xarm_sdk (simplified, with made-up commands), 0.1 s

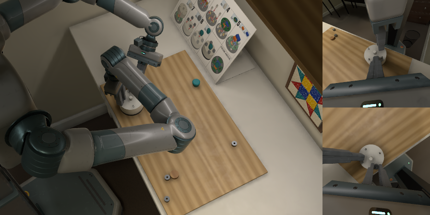R 437 0 72, -1 0 -100, -85 -53 1, 18. L 507 6 73, -64 -31 -70, -43 90 0, 0. Base. Camera 34 -846 1534, 30 42 -86, 79 -61 -2
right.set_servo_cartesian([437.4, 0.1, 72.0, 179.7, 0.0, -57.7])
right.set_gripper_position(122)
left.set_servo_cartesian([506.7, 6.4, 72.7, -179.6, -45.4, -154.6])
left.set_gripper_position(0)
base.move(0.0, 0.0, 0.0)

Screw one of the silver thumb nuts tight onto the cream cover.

right.set_servo_cartesian([437.9, -0.5, 72.2, 179.6, 0.1, -60.1])
right.set_gripper_position(89)
left.set_servo_cartesian([506.4, 7.3, 68.8, -179.9, -45.0, -154.4])
